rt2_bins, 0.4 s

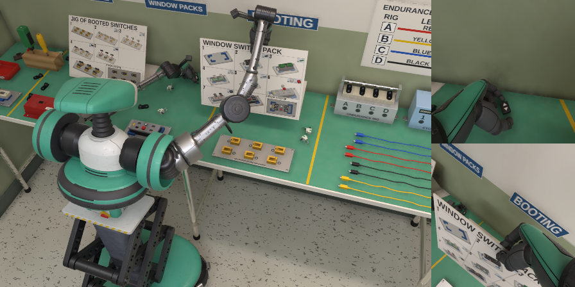R 616 -362 370, -14 14 -98, 97 20 -11, 0, tips 16 37 124, 21 50 126, 5 48 123, -12 46 121, -27 49 110. L 783 -27 15, 27 -50 -82, -88 -48 0, 24, tips 15 -19 124, 15 -74 126, 6 -43 74, -10 -40 66, -22 -39 60. Base. Camera -661 -735 1338, 61 27 -75, 34 -94 -6

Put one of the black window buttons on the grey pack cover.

0 128 128 128 128 128 128 255 128 128 128 128 128 128 128 128 128 128 128 128 128 128 128 128 128 126 128 128 128 191 128 128 128 128 128 128 128 128 128 128 128 128 128 128 128 128 128 128
